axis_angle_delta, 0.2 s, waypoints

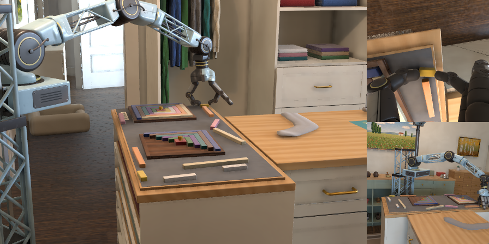R 985 -80 24, 5 -6 -100, 62 -78 8, 32, tips 0 -30 157, 30 115 165, 0 25 159, -30 118 163. Base. Camera -916 -1480 575, 75 60 -26, 63 -78 0

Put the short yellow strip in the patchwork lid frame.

position: -0.1 -0.1 1.6; gripper: 1.7; thumb: 0.0 0.3 0.0; index: 0.0 0.1 0.0; middle: 0.0 -0.2 -0.1; ring: 0.0 -0.4 0.3
base: 0.0 0.0 0.0
